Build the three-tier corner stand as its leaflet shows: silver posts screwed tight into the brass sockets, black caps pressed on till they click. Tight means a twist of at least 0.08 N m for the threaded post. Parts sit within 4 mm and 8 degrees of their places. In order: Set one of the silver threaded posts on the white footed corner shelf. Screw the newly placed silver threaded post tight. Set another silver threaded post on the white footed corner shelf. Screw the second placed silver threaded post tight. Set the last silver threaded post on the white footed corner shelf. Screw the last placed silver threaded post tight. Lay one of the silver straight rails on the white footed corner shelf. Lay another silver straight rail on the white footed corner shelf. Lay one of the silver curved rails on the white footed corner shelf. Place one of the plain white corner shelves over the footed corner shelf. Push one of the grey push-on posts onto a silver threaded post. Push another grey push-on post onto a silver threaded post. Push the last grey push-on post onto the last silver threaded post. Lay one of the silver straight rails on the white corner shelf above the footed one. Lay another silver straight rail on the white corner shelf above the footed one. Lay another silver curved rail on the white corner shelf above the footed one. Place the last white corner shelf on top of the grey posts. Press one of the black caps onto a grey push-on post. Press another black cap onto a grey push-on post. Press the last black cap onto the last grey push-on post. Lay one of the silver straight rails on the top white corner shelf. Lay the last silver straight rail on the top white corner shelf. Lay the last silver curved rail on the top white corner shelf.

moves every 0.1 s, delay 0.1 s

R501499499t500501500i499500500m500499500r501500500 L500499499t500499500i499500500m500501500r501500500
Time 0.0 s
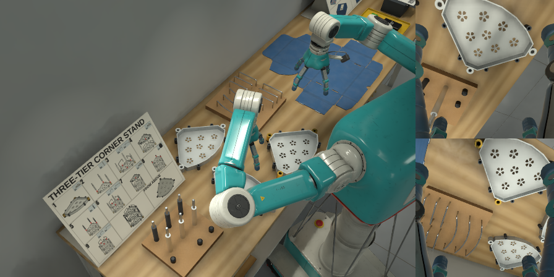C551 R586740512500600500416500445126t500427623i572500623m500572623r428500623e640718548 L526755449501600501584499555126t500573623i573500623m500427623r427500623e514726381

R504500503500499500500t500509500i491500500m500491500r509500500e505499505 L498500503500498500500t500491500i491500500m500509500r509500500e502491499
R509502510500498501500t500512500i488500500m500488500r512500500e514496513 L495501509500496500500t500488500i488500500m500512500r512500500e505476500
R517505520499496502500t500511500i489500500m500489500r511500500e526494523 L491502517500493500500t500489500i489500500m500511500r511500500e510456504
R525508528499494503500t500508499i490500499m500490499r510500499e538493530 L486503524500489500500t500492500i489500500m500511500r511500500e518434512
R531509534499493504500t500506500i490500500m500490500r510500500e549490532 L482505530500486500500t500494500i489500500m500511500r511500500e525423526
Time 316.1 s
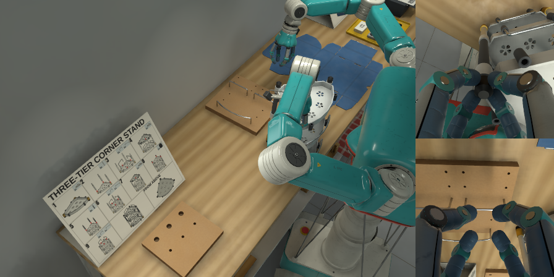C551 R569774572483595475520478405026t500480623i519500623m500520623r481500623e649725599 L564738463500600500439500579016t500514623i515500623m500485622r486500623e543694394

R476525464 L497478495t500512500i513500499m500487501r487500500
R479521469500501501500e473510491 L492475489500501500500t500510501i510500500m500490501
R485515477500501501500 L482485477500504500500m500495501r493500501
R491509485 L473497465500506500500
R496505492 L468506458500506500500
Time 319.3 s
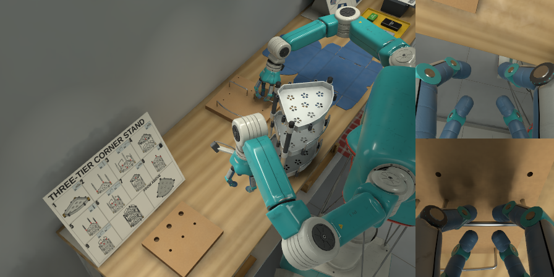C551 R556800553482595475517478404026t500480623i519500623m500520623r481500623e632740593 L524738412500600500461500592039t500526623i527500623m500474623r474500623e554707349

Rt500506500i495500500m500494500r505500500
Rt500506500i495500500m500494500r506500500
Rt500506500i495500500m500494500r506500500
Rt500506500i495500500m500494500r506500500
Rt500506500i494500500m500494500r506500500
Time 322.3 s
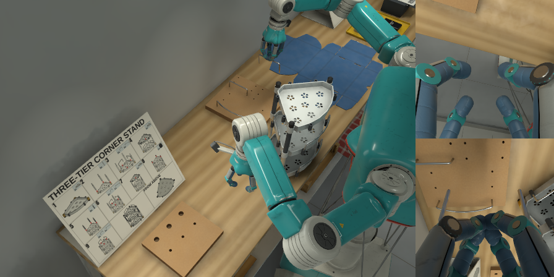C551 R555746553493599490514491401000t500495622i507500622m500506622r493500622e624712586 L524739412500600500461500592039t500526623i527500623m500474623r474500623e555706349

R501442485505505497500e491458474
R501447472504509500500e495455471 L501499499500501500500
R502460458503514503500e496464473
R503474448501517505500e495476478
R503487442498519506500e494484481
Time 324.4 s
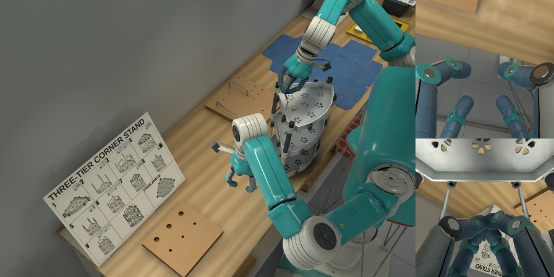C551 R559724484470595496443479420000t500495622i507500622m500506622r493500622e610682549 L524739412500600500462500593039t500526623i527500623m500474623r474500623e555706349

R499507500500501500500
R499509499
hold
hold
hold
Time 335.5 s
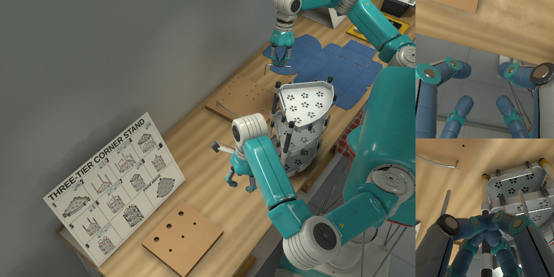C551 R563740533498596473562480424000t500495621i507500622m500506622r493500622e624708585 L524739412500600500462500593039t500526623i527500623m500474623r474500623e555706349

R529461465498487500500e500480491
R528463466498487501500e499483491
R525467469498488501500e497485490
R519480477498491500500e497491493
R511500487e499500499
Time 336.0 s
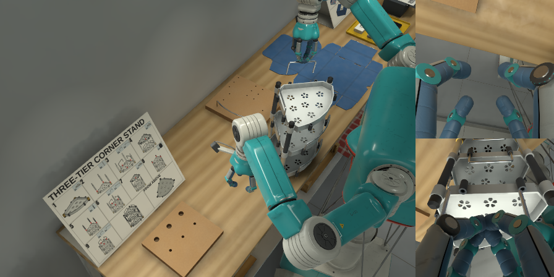C551 R578721516503595470578479441000t500495621i507500622m500506622r493500622e624698580 L524739412500600500462500593039t500526623i527500623m500474623r474500623e555706349

R504509496499498500500e501504503
R501506500e500504502
hold
hold
hold
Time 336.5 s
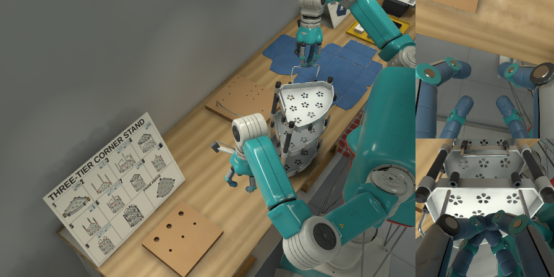C551 R579724514504595470579478443000t500495621i507500622m500506622r493500622e623699580 L524739412500600500462500593039t500526623i527500623m500474623r474500623e555707349

R501501499
R502505497
R502507498
R502506499
R501503500500501500500
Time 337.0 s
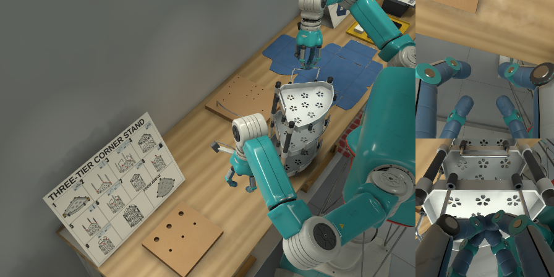C551 R580727513504595470579478443000t500495621i507500622m500506622r493500622e623700580 L524739412500600500462500593039t500526623i527500623m500474623r474500623e555707349

hold
R501499499
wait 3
R501499500500499500500
R501501500
R501503500
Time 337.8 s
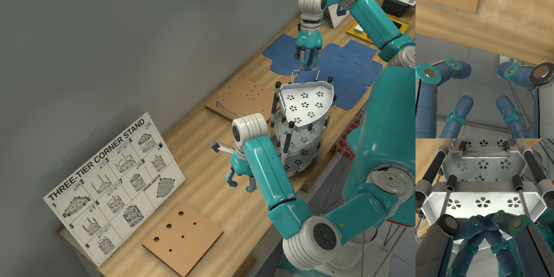C551 R580727513504595470579478443000t500495621i507500622m500506622r493500622e623700581 L524739412500600500462500593039t500526623i527500623m500474623r474500623e555707349

R501505500
R501507500
R501507499
R501506499
R501505500
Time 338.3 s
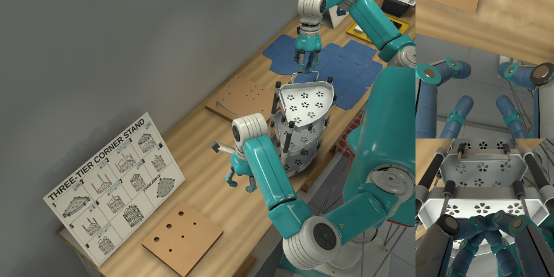C551 R580731513504595470579478443000t500495621i507500622m500506622r493500622e623702581 L524739412500600500462500593039t500526623i527500623m500474623r474500623e555707349

R501502500
hold
hold
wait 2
R501500499
hold
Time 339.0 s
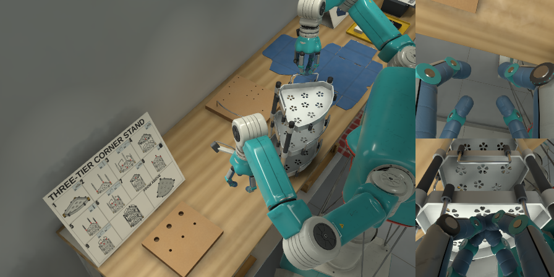C551 R580733513504595470579478443000t500495621i507500622m500506622r493500622e623703582 L524739412500600500462500593039t500526623i527500623m500474623r474500623e555707349

hold
Rt500523482i468500470r532500470
Rt500515488i476500480m500476480r524500480
R501499500t500499498i495500495m500495495r505500495
Rt500488502i510500501m500511501r489500501
Rt500486503i513500502m500514502r487500502
Rt500485503i514500502m500515502r485500502
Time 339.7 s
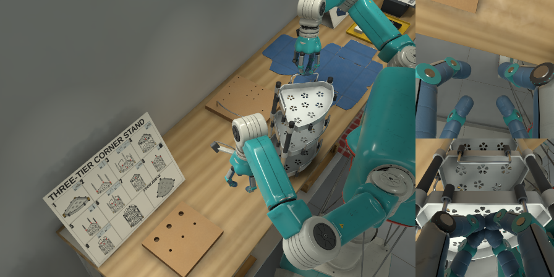C551 R580733513504595470579478443007t500489621i510500621m500510621r490500621e623703582 L524739412500600500462500593039t500526623i527500623m500474623r474500623e555707349

Rt500493501i509500502m500509502r491500502
Rt500499500i503500501m500502501r497500501
Rm500499500r501500500
Ri499500500
R501497499
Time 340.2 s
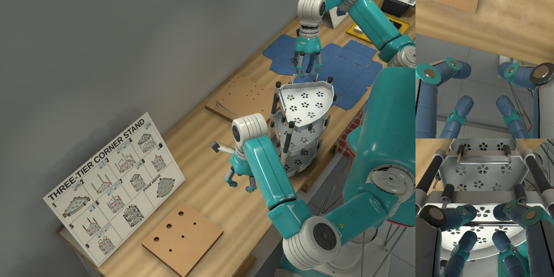C551 R580733513504595470579478443027t500480623i520500624m500520623r480500623e623703582 L524739412500600500462500593039t500526623i527500623m500474623r474500623e555707349

R501492499
R501485500i499500500
R501479500501500500500e500488494
R498476500503501500500e498485491
R486477504507505499500e492483485
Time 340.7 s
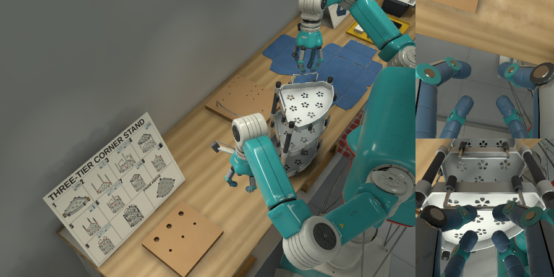C551 R580726513504596471579479443026t500480623i519500623m500520623r481500623e623700580 L524738412500600500462500593039t500526623i527500623m500474623r474500623e555707349

R472483509510511499500
R461503512509515498500 L500499500
R456522514507517498500
R455531516506517498500e480510486
R455532516506517498500e479511484
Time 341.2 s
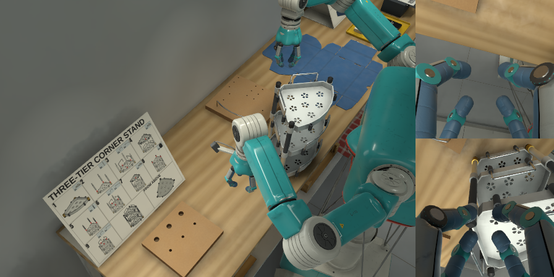C551 R561727519503599484562486423026t500480623i519500623m500520623r481500623e615696571 L524739412500600500462500593039t500526623i527500623m500474623r474500623e554706349

R454532516506518499500e477513482
R454533515506518500500e476515479
R455535515506517500500e476517476
R457536515505517500500
R463541513504515501500
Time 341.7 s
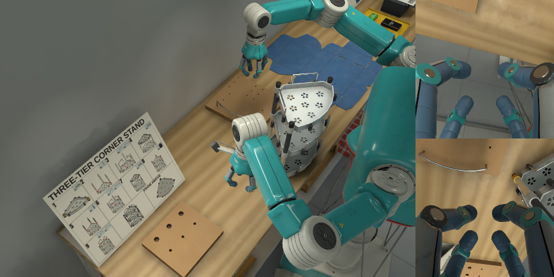C551 R535746527502600494534494406026t500480623i519500623m500520623r481500623e602704560 L524738412500600500462500593039t500526623i527500623m500474623r474500623e554706349

R469547511504512501500
R476552508503509501500
R484554505503506501500
R492552502502503501500e494527495
R498547500e497522500
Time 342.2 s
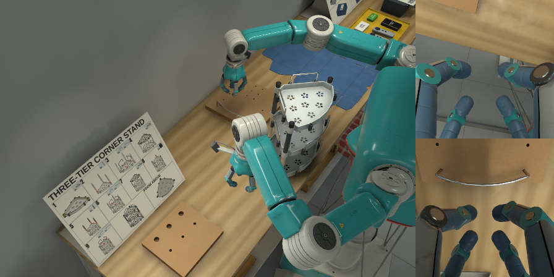C551 R521774532501600500516500401026t500480623i519500623m500520623r481500623e592720548 L524739412500600500462500593039t500526623i527500623m500474623r474500623e555706349

R501535500
R501522499
R500510500
R501502500
hold
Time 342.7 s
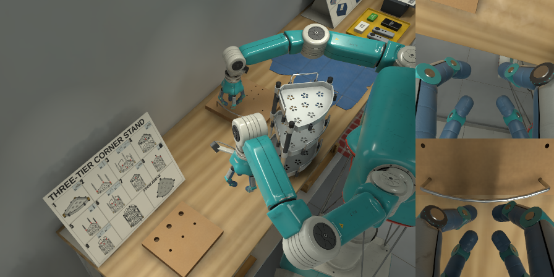C551 R521788532500600500516500401026t500480623i519500623m500520623r481500623e592728548 L524738412500600500462500593039t500526623i527500623m500474623r474500623e554706349

hold
hold
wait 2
R501497500
hold
hold
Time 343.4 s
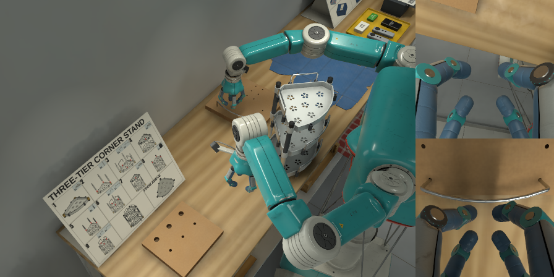C551 R521788532500600500516500401026t500480623i519500623m500520623r481500623e592728549 L524739412500600500462500593039t500526623i527500623m500474623r474500623e554707349

hold
R501505499
R501512499
R501519500
R501522500
R501521499
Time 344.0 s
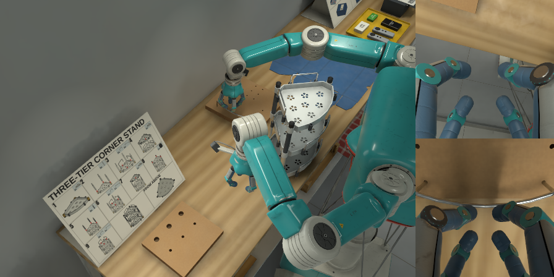C551 R521793532500600500516500401026t500480623i519500623m500520623r481500623e592731548 L524739412500600500462500593039t500526623i527500623m500474623r474500623e554706349

R501515499
R501507500
hold
hold
hold
Rt500505500i494500500m500495500r505500500
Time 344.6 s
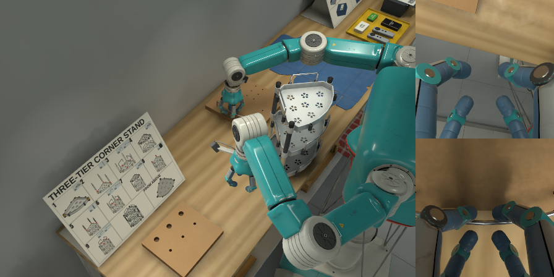C551 R521800532500600500516500401026t500480623i519500623m500520623r481500623e591735548 L524739412500600500462500593039t500526623i527500623m500474623r474500623e554706349

hold
Rt500506500i494500500m500495500
Rt500506500i494500500m500495500r505500500
Rt500506500i494500499m500495500r505500500
Rt500501500i499500499m500495500r505500500
R501499499i500500499m500494500r505500500
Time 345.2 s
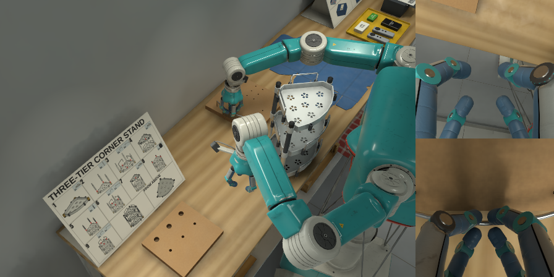C551 R521800532500600500516500401012t500488624i513500624m500513623r487500623e591735548 L524739412500600500462500593039t500526623i527500623m500474623r474500623e554706349

Rm500494500r505500500
Rm500494500r505500500
Rt500502499i499500500m500498499r502500499
Rt500513493i484500491m500484489r516500490
Rt500522486i471500479m500471476r528500477
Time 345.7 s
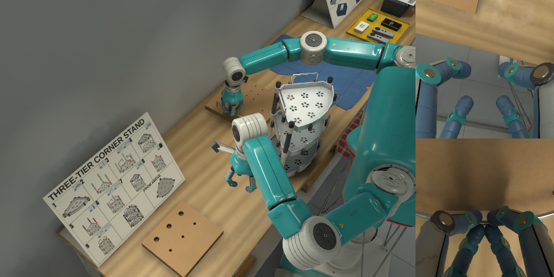C551 R521800532500600500516500401007t500488623i512500623m500508624r491500624e591735548 L524739412500600500462500593039t500526623i527500623m500474623r474500623e554706349

Rt500522485i470500476m500469473r530500474
Rt500518487i473500479m500473477r527500477
Rt500518487i473500478m500472476
Rt500519486i472500477m500471475r528500475
Rr529500475
Rt500515489i476500482m500475480r524500480
hold
R501495500
R501490500
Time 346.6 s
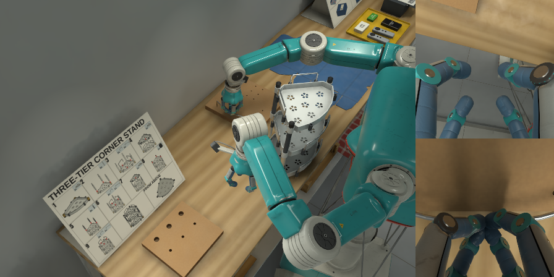C551 R521800532500600500516500401000t500493621i509500622m500505622r494500622e591735548 L524739412500600500462500593039t500526623i527500623m500474623r474500623e554706349

R500485500
R500483499
R501477499
R501468499t500517488i474500480m500474478r526500479
R503457501t500519486i471500476m500471474r529500475e502475504
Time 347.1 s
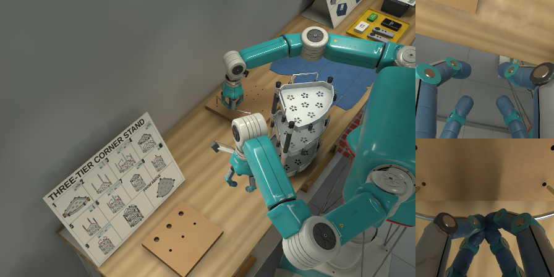C551 R521791532500600500516500401000t500493621i509500622m500505622r494500622e592731549 L524739412500600500462500593039t500526623i527500623m500474623r474500623e554707349

R507448502e505469507
R511443503e508467510
R515442504e510468512
R518443505t500515490i476501482m500475481r525500481e513469513
R519442506i476501482e514470511
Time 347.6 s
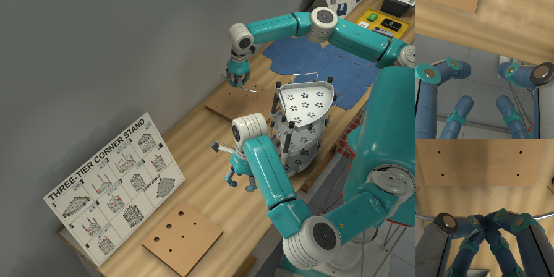C551 R526763534500600500516500401000t500493621i509500622m500505622r494500622e595715554 L524738412500600500462500593039t500526623i527500623m500474623r474500623e554706349

R519442506i476501482m500475480e514470507
R519443506i476501482r525500480e514472504
R521443505e514473503
R522444502500498499500e515474500
R526447495500492500500
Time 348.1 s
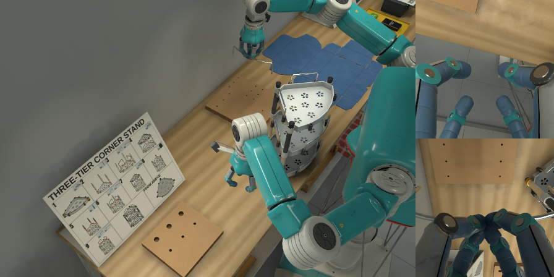C551 R537732537500600500516500401000t500493621i509500622m500505622r494500622e603699558 L524738412500600500462500593039t500526623i527500623m500474623r474500623e554707349

R532454485499485500500e518474503
R536464474499479499500e520475503
R538476464499474499500e519478502
R539487457499470499500t500516488i474501480m500474478r526500478e517481502
R539494455499468499500t500519486i472501477m500471475r529500475e512488501
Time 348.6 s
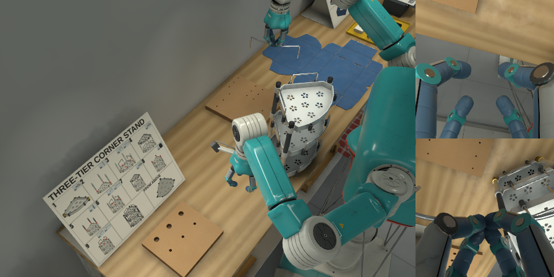C551 R555713525501600499551499414000t500493621i509500622m500505622r494500622e613685559 L524739412500600500462500593039t500526623i527500623m500474623r474500623e554707349

R538496454499467499500t500521484i469501473m500468471r531500471e505494499
R537498454498467499500t500522483i468501471m500467469r533500469e501496496
R537497453498467499500t500522482i468500470m500467468e499495493
R538497453498468500500e496496489
R538498453498468500500t500520485i470500474m500469472r530500473e494496486
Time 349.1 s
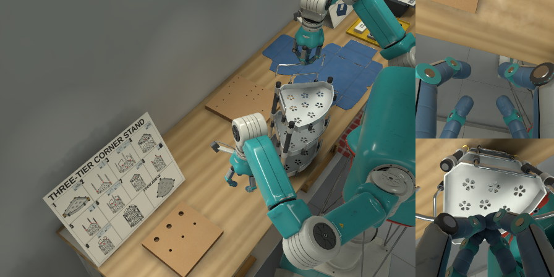C551 R574712503503600498589497455000t500493621i508500622m500505622r494500622e616681558 L524739412500600500462500593039t500526623i527500623m500474623r474500623e554706349

R537499454498468500500t500521484i469500473m500468471r531500471e492497483
R533506459498471500500t500520485i470500474m500469472r530500473e490500484
R526519468498478499500t500517487i473500478m500472476r528500477e489505489
R516525480498486499500t500515489i476500481m500475480r525500480
R507523492499494500500t500517487i473500478m500472476r527500477
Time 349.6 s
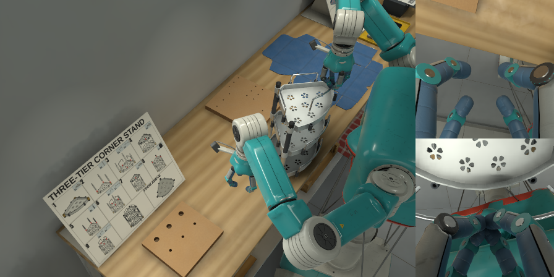C551 R594718479505600497599496510000t500493621i508500622m500505622r494500622e612680550 L525738412500600500462500593039t500526623i527500623m500474623r474500623e554707349

R502515498t500516488i474500480m500473478r526500479
R501505499500500500500t500515489i476500482m500475480r525500481
R501500500
hold
hold
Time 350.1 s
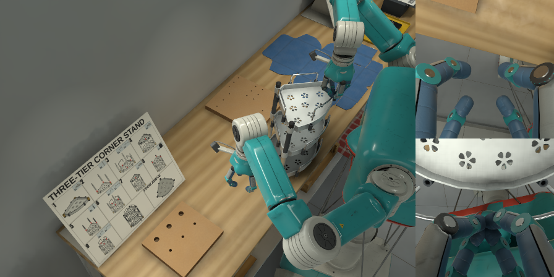C551 R595724478505600497599496514000t500493621i508500622m500505622r494500622e610683550 L524738412500600500462500593039t500526623i527500623m500474623r474500623e554707349

hold
R502502500
R504506500500501500500
R503508500
R501507499
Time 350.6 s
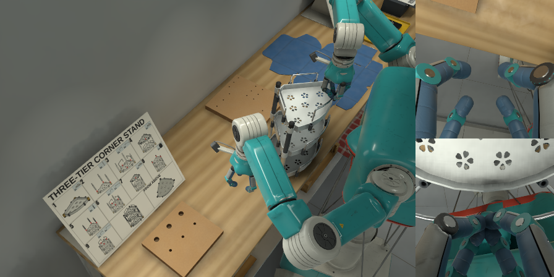C551 R596726479505600497599496513000t500493621i508500622m500505622r494500622e609683550 L524739412500600500462500593039t500526623i527500623m500474623r474500623e554707349

R501504499
hold
hold
hold
R501500500
R501501500
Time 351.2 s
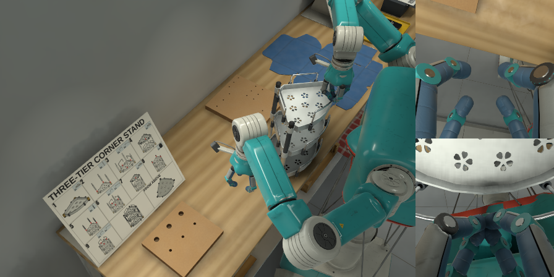C551 R596728478505600497599496513000t500493621i508500622m500505622r494500622e609684551 L524739412500600500462500593039t500526623i527500623m500474623r474500623e554707349

R501503500
R501505499
R501506499e500500501
R501507500
R501506500
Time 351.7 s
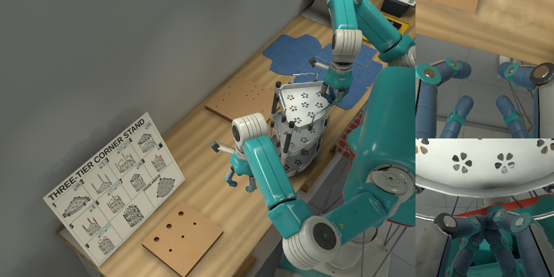C551 R596731478505600497599496513000t500493621i508500622m500505622r494500622e608685551 L524738412500600500462500593039t500526623i527500623m500474623r474500623e554706349

R501505500
hold
R501500499
hold
hold
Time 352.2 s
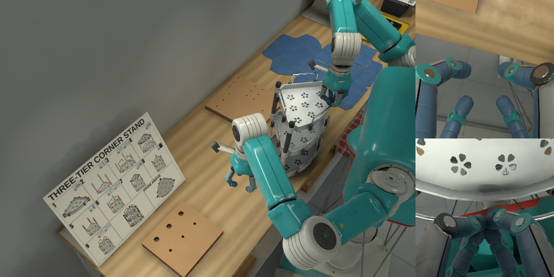C551 R596733478505600497599496513000t500493621i508500622m500505622r494500622e608686551 L524739412500600500462500593039t500526623i527500623m500474623r474500623e554706349

hold
Rt500512492i481500487m500480486r519500486
Rt500504498i493500496m500493496r507500496
R501498500t500499500i501500500m500501500r499500500
Rt500498500i502500500m500502500r498500500
Rt500496500i503500500m500503500r497500500
Rt500496500i504500500m500504500r496500500
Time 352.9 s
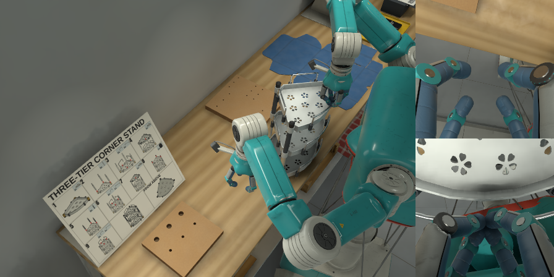C551 R596733478505600497599496513001t500492621i510500622m500506622r493500622e608686551 L524739412500600500462500593039t500526623i527500623m500474623r474500623e554706349

Rt500485501i515500500m500517500r484500500
Rt500479501i521500501m500527500r476500501
Rt500482501i517500501m500521501r480500501
Ri511500501
hold
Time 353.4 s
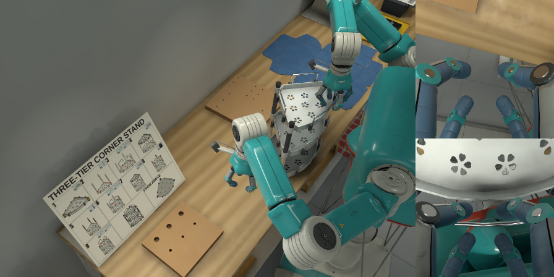C551 R596733478505600497599496513042t500472622i527500623m500527622r474500623e608686551 L524739412500600500462500593039t500526623i527500623m500474623r474500623e554706349

hold
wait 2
R500498500
R500493500
R501486500
R502481500
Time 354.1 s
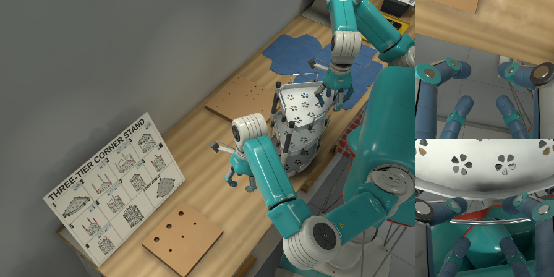C551 R596731479505600496599496513049t500469623i531500623m500532623r469500623e608686551 L524739412500600500462500593039t500526623i527500623m500474623r474500623e554706349

R504479503
R512483514e513493512
R522489526e520496525
R530495536e525501535
R534498541e530504540
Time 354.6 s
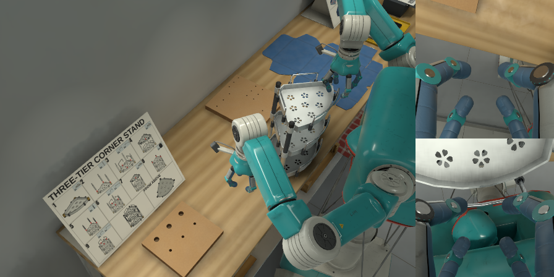C551 R602723487504600496599496513050t500469623i531500623m500532623r469500623e614682556 L524739412500600500462500593039t500526623i527500623m500474623r474500623e554707349

R536499543e535507541
R537499544e540509540
R536499544e545512538
R536499543e549514535
R533499539e549514529
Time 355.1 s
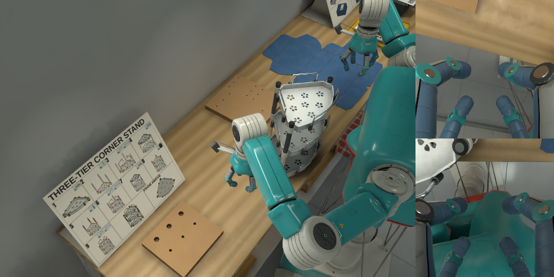C551 R619723509504600496599496513050t500469623i531500623m500532623r469500623e634687579 L524739412500600500462500593039t500526623i527500623m500474623r474500623e554707349

R529498534
R521498525
R514499516
R507499508
hold
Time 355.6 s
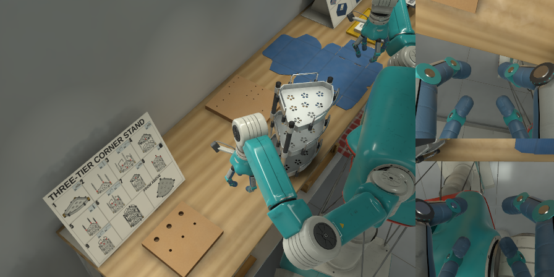C551 R632723526504600496599496513050t500469623i531500623m500532623r469500623e656693591 L524739412500600500462500593039t500526623i527500623m500474623r474500623e554706349

hold
hold
hold
hold
hold
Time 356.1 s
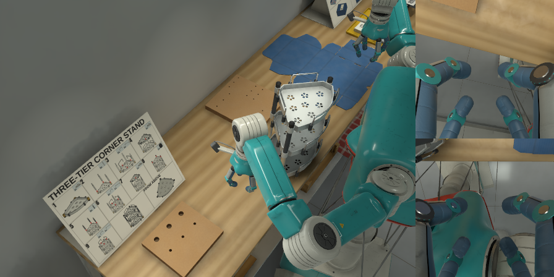C551 R632723526505600496599496513050t500469623i531500623m500532623r469500623e657694591 L524738412500600500462500593039t500526623i527500623m500474623r474500623e555706349

hold
hold
hold
hold
hold
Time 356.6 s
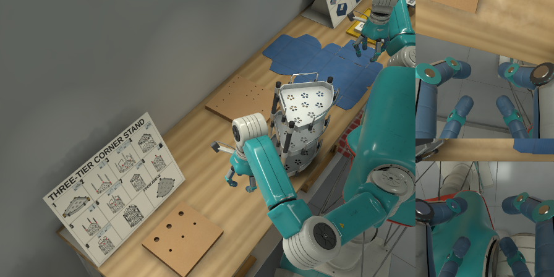C551 R632723526505600496599496513050t500469623i531500623m500532623r469500623e657694591 L524738412500600500462500593039t500526623i527500623m500474623r474500623e555706349

done
